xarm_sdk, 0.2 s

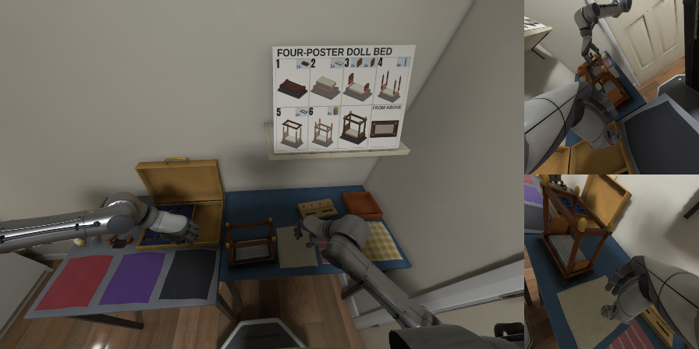R 428 -187 119, -4 6 -100, 85 53 0, 28, tips 15 28 135, 26 72 136, 7 73 135, -11 43 71. L 430 252 167, 0 -1 -100, -3 100 -1, 28, tips 15 -29 134, 25 -73 136, 6 -73 135, -11 -74 131. Base. Head -4 45. Camera 135 -5 784, 70 -5 -71, -7 -100 0
right.set_servo_cartesian([427.9, -187.0, 119.3, -179.9, -4.0, 121.8])
right.set_gripper_position(232)
right.move_thumb(14.8, 28.1, 134.5)
right.move_index(25.8, 72.4, 135.6)
right.move_middle(7.2, 72.8, 135.3)
right.move_ring(-11.0, 43.2, 71.0)
left.set_servo_cartesian([429.8, 251.6, 167.3, -179.7, -0.1, -178.1])
left.set_gripper_position(231)
left.move_thumb(14.9, -28.7, 134.3)
left.move_index(25.0, -73.0, 135.8)
left.move_middle(6.2, -73.2, 135.5)
left.move_ring(-11.0, -73.7, 131.5)
base.move(0.0, 0.0, 0.0)
head.move(-3.9, 45.0)

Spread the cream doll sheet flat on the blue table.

right.set_servo_cartesian([418.9, -185.7, 100.8, -179.8, -4.0, 112.8])
right.set_gripper_position(235)
right.move_thumb(15.3, 27.9, 134.6)
right.move_index(25.9, 72.8, 134.9)
right.move_middle(7.2, 73.1, 135.3)
right.move_ring(-11.0, 43.2, 70.6)
left.set_servo_cartesian([429.8, 251.7, 167.3, -179.7, -0.1, -178.1])
left.move_thumb(14.6, -28.8, 134.3)
left.move_index(25.3, -73.5, 135.1)
left.move_ring(-11.0, -74.1, 131.5)
base.move(-0.1, 0.0, 0.0)
